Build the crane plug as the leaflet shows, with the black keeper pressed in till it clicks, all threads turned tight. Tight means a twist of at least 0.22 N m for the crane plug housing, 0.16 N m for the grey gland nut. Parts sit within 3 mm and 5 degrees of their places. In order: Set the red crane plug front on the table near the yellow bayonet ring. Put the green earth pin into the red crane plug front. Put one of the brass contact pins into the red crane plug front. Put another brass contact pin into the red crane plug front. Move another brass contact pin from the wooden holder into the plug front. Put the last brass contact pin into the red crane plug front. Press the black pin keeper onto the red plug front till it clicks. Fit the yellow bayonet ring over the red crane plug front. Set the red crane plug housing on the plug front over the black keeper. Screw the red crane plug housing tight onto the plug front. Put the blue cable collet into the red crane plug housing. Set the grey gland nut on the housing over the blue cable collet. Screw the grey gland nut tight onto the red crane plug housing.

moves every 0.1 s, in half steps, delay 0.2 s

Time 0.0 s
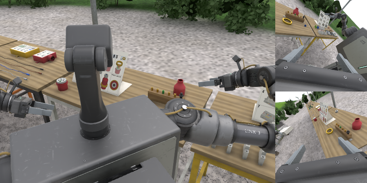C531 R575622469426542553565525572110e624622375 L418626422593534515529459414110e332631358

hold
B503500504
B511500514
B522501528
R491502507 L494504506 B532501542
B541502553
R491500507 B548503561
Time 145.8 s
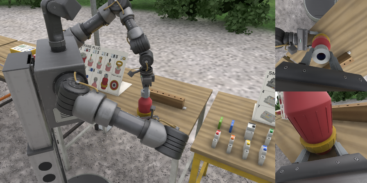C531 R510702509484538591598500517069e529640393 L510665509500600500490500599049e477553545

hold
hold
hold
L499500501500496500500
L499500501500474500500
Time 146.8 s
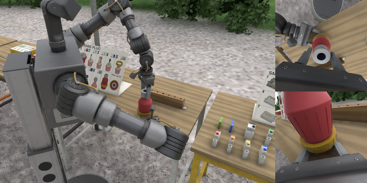C531 R510702508484538591598500517069e529641393 L510665509499600500455500589061e477554546

L500500500500390500500
L500500500500388500500e507516516
L499500499500390500500
L499500499500388500500
L500500500501388499500
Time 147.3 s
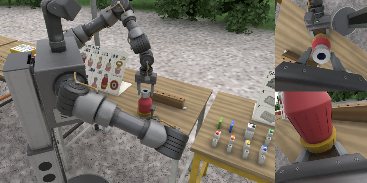C531 R510702508484538591598500517069e529640393 L510665509500600500401500510061e480559551

L499500501501390499500
L499500499500390500500e506516511
L499500499500390500500
L500498500500390500500
L500500500500390500500
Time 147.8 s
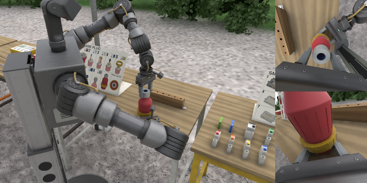C531 R510702508484538591598500517069e529640393 L510665509500600500439500421061e482565555

R500498500500500500504 L499500501500390500500e506516509
L497500500500388500500
L499498499501390499500
L500500500501390499500
L500500500500388500500
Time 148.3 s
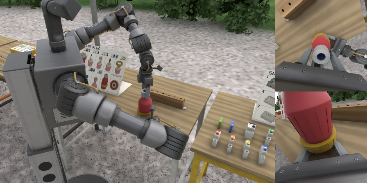C531 R510702508484538591598500518069e529640393 L510665509500600500536500407061e483569559

L500500500500390500500e504516507
L500500500500390500500e500500500
L499500499500390500500e499494496
L497498500500390500500
L499498501500396500500e501504501
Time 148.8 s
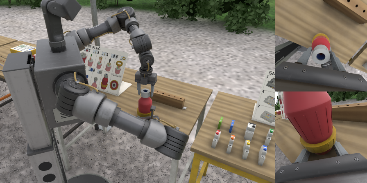C531 R510702508484538591598500517069e529640393 L510665509500600500598500481061e484574560

L499500501500434500500
hold
L499500499500496500500
hold
L500500500500500500485
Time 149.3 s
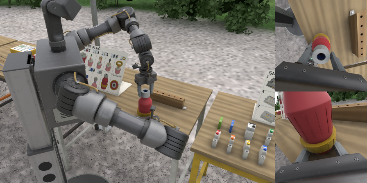C531 R510702508484538591598500517069e529640393 L510665509500600500588500548061e484574560

hold
hold
hold
L500498500500506500500
L500498500500528500500
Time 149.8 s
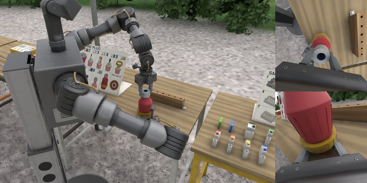C531 R510702508484538591598500517069e529640393 L510665509500600500587500549048e485574560

L500500500500556500500e494482494
L499500499500584500500
L499500499500604500500
L500500500500612500500
L499500501500612500500
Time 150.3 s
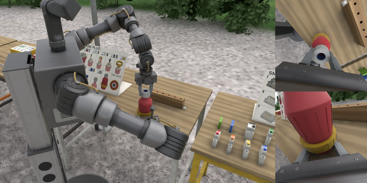C531 R510702508484538591598500517069e529640393 L510665509500600500599500513048e484572559

L499500501500614500500e493476487
L500500500500614500500
L500500500500614500500
L500498500500612500500
L500500500500614500500e492476483
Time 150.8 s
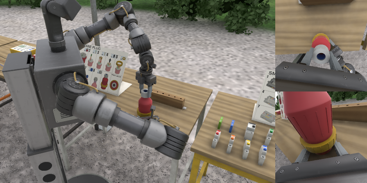C531 R510702508484538591599500517069e529640393 L510665509500600500562500421048e482566557

L500500500500614500500
L500500500500614500500
L500498500500614500500
L500498500500614500500
L500498500500612500500e492478480
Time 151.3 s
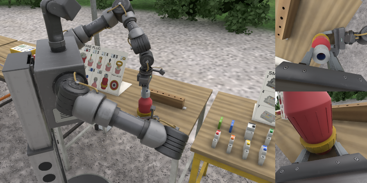C531 R510702508484538591599500517069e529640393 L510665509500600500464500407048e481561553

L500498500500614500500
L500498500500616500500
L499498501500616500500
L499498501500614500500e496494496
L499498499500614500500
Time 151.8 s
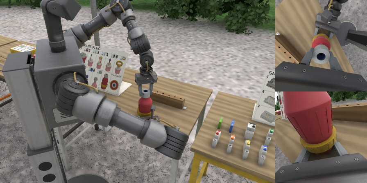C531 R510702508484538591599500517069e529640393 L510665509499600500401500485048e479557548

L500498500500608500500e501502504
L499498499500578500500
L499498501500546500500
L497498500500520500497
L497498500500508500500
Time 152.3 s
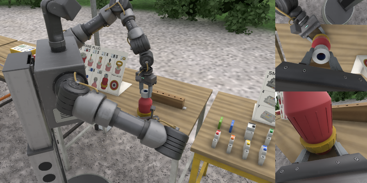C531 R510702508485538591599500516069e529640393 L510665509500600500429500570048e478556548

hold
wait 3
R497498500501496501529 L499498499500504500512
hold
hold
hold
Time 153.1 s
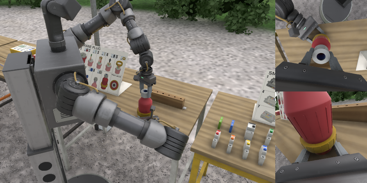C531 R510702508485538591599500516069e529641393 L510665509500600500435500576048e478556547

R499500499 L499500501
hold
R502498487 L501486501
R506492466 L500462500
R509482449 L499440507500500497500
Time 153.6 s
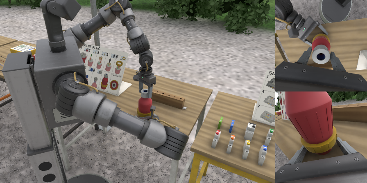C531 R510702508484537591598500517098e529640393 L510665509500600500436500577060e478555547

R509474441e498464446 L496430521499500493500
R506458449 L495438549496500484500
R505438473 L492458581493500476500
R492428480 L491476602492500472500
R472432469 L490488607492500469500e438500622
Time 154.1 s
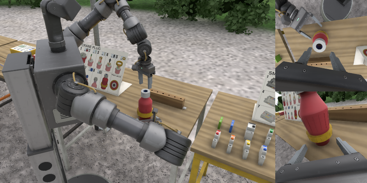C531 R512696496484537591598500517098e528633382 L510651513506600499436505577060e469546554

R461446457 L491496590493500473500e447520617
R461464457 L492498566496500479500e457528596
R473480470 L497500540497500486500e471524562
R487492484 L500500520e487512530
Le499502504
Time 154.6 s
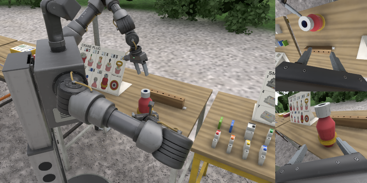C531 R505681488484538591599500517098e526624369 L507647538530595492440525576060e454547584

hold
hold
hold
hold
hold
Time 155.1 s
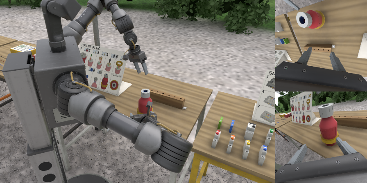C531 R504680486484537591598500517098e525623368 L507647540533594492441527576060e453548587

hold
hold
hold
hold
hold
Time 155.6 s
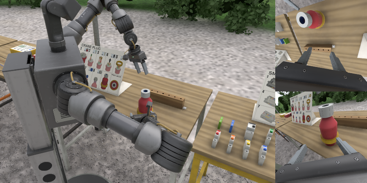C531 R504680486484537591598500517098e525623368 L507647540533594492441527576060e453548587

L500500500
hold
